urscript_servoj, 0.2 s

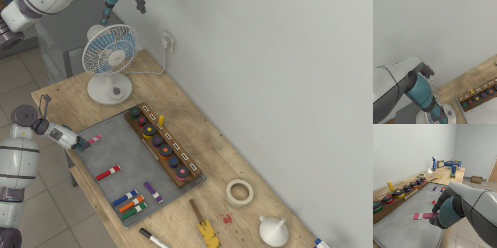R joints 24 -1 -46 108 -50 -113 111, 582 16 93, 56 -3 -83, 17 -98 14, 2, tips 21 41 154, 24 73 156, 8 55 83. L joints 91 15 -35 79 37 -110 32, 816 92 580, -1 0 -100, -100 0 1, 119, tips 21 14 152, 30 -130 154, 6 -130 154. Torso joints 561. Base. Camera 283 -814 1371, 44 43 -79, 79 -60 12
servoj([0.4220, -0.0211, -0.7999, 1.8893, -0.8670, -1.9759, 1.9297]) # right
rq_move(250) # right
set_thumb([0.021, 0.041, 0.154]) # right
set_index([0.024, 0.073, 0.156]) # right
set_middle([0.008, 0.055, 0.083]) # right
servoj([1.5855, 0.2669, -0.6114, 1.3760, 0.6425, -1.9166, 0.5521]) # left
rq_move(0) # left
set_thumb([0.021, 0.014, 0.152]) # left
set_index([0.030, -0.130, 0.154]) # left
set_middle([0.006, -0.130, 0.154]) # left
set_torso([0.561])
set_base([0.000, 0.000, 0.0000])

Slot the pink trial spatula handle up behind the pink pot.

servoj([0.4957, 0.0193, -0.7555, 1.9594, -0.7477, -1.9804, 1.5604]) # right
rq_move(255) # right
set_thumb([0.022, 0.049, 0.152]) # right
set_index([0.025, 0.066, 0.154]) # right
set_middle([0.008, 0.055, 0.084]) # right
servoj([1.5851, 0.2655, -0.6127, 1.3737, 0.6414, -1.9151, 0.5521]) # left
set_base([0.000, 0.000, 0.0001])
